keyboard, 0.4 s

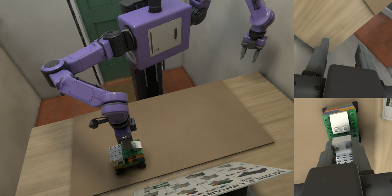R -133 593 356, 0 100 0, 24 0 -97, 30. L 469 579 803, 0 100 0, -76 0 64, 48. Base. Camera 754, -7 71 70, 100 10 0

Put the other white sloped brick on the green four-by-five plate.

R> d1 f27 s1 q1 x10
